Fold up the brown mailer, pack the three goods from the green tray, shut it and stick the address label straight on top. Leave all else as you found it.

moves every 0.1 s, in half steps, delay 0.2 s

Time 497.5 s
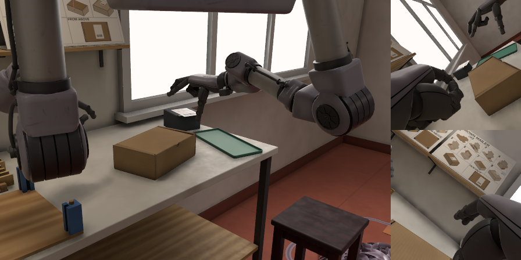C517 R495565521452583528428444542096t515488623i526604625m505606626r489540567l473538560e576542428 L424575482518591538461542418000t544417594i528378615m505461587r489466569l474465559e449548379

Lt508483483m500394501r491394520l484420528
Li501492492r492416486l484422498
Lt499496496i501495494
Lt498498498m500495494r499489490l497486489
Lt499499499l499496496
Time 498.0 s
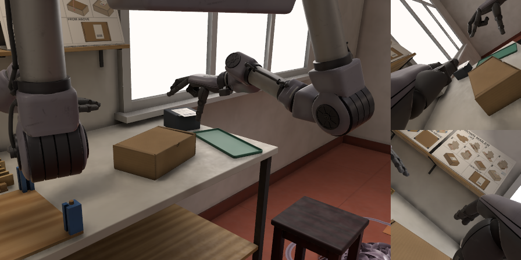C517 R495565521452583528428444542096t515488623i526604625m505606626r489540567l473538560e576542428 L424575482518591538461542418029t556397575i530358598m505349605r480358600l456381588e449548379

Ll500498498 B504501494
Lm500499499 B511504483
B520508469
B528511458
B535513448
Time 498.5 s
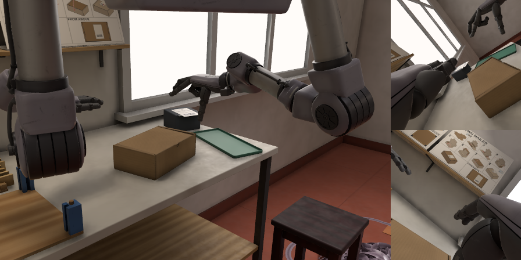C517 R498566524453583530430444545096t515488623i526604625m505606626r489540567l473538560e574542427 L425575488520591537457542420030t556396574i530357597m505347602r480355598l456378585e445548385

B541514439
B545516432
B547517428
B549517425
B550517425
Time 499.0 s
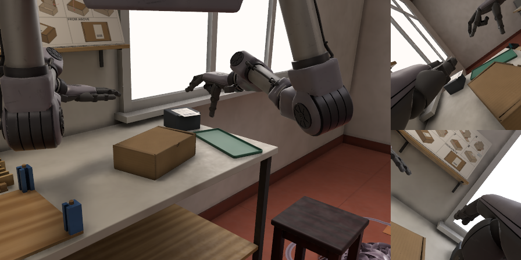C517 R511565538461583540443444560096t515488623i526604625m505606626r489540567l473538560e563542426 L432575521528591531439542432030t556396574i530357597m505347602r480355598l456378585e427548415

B549516427
B546515431
B541514437
B536513443
B531512452
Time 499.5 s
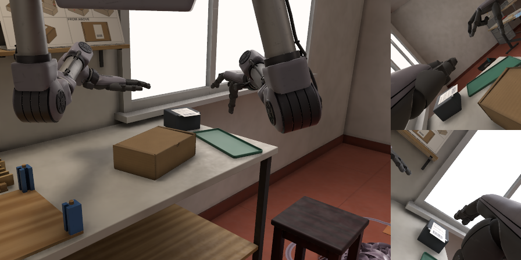C517 R530565550474583549461444573096t515488623i526604625m505606626r489540567l473538560e550542429 L449575555535591523423542451030t556396574i530357597m505347602r480355598l456378585e416548455

B523509465
B515506477
B507503489
hold
hold
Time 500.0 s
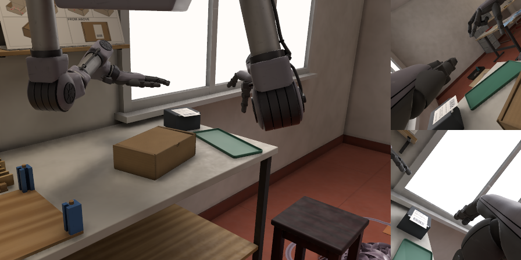C517 R540565554480583552471444578096t515488623i526604625m505606626r489540566l473538560e544542431 L460575569538591518418542461030t556396574i530357597m505347602r480355598l456378585e415548473

R500502498 L500502498 B500500500
R500512502e500514500 L500512502e500514500
R500530502e500530500 L500530502e500530500
R500542500e500540500 L500540500e500540500
R500542498e500540500 L500540498e502540500
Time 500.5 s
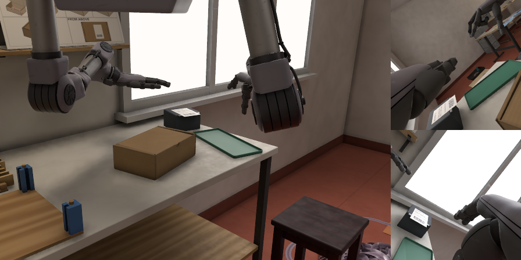C517 R540569554480583552471444578096t515488623i526604625m505606626r489540566l473538560e544545431 L460579569538591518418542461030t556396574i530357597m505347602r480355598l456378585e414551473

R500534500e502538498 L500536500e502540500
R500518500e502524500 L500520500e500524500
hold
hold
hold
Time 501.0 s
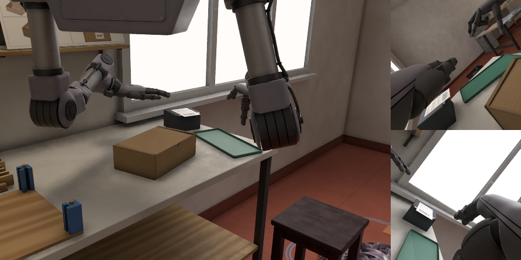C517 R540576554480583552471444578096t515488623i526604625m505606626r489540566l473538560e544553431 L460586568538591518418542461030t556396574i530357597m505347602r480355598l456378585e414558473

hold
R480512526507496504500t500504501i500498500m500498499
R457524554515492507500t500507502i499494501m500494500
R449526567518490510500t500510501i499492500m500492500
R449526567519490508500t500511501i499493499m500490500
R453528564519490508500t500510500m500490500
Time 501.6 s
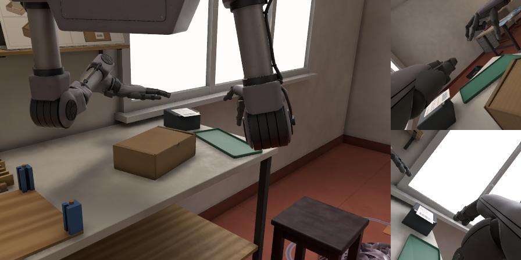C517 R533579561475578557470438572092t515492624i525597627m505602625r489540566l473538560e537556440 L460586568538591518418542461030t556396574i530357597m505347602r480355598l456378585e415558473

R452528561518490510500i500495499m500489500
R453526564518492510500t500503499i499493500m500489500
R451528563519490508500t500505499i499491500m500489500
R451528563517490508500t500508500i499490500m500493500
R456526560517490508500t499510500i500496500m500495500
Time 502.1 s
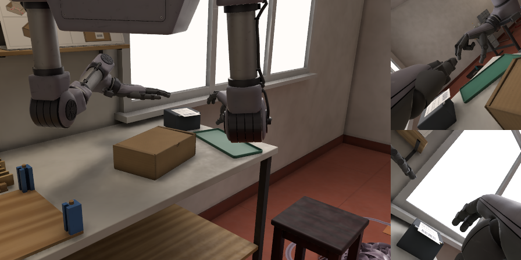C517 R518587581462563568470422555063t516506625i524585626m505583625r489540566l473538560e531558459 L460586568538591518418542461030t556396574i530357597m505347602r480355598l456378585e415558473

R473516537t499504500i500496500m500496500
R494506511503498503500t500503500i500497500
R500502498t500499500i500499500m500499500
Rt501510499i500495500m500495499r500500498l500500499
R499502504t500501500i500499500m500499500r500500499l500500499
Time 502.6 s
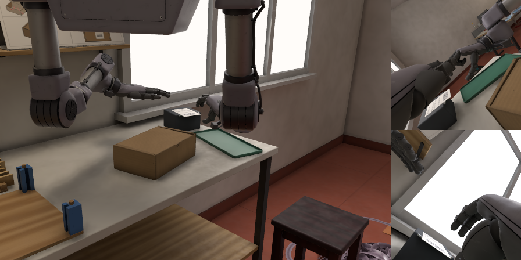C517 R511590590456555571471417547049t515514625i523578626m505577625r489540566l473538560e531556471 L460586568538591518418542461030t556396574i530357597m505347602r480355598l456378585e415558473

R490510518t500503500i500498500m500499500
R478520534t500498500i500501500m500502500r500500501l500500501
R474522545
R474522545
R477514538
